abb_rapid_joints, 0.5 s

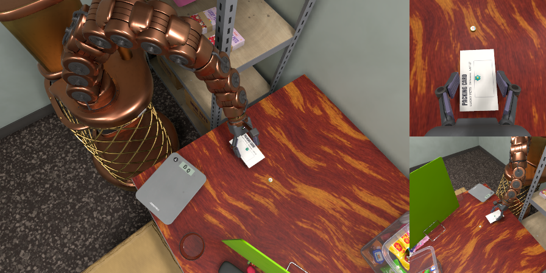R joints -56 14 10 26 -94 13 -59, 550 371 40, 61 0 -79, 0 -100 0, 76. Torso joints 500. Camera 724 61 914, -32 21 -92, 55 83 0
MoveAbsJ [-56.2,13.7,10.3,26.4,-93.7,12.5,-58.7], vmax, fine, tool0;
g_MoveTo 75.8;
Set_torso [499.5];

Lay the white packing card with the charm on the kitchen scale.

MoveAbsJ [-57.5,12.6,12.7,26.4,-93.2,13.7,-62.6], vmax, fine, tool0;
g_MoveTo 74.9;
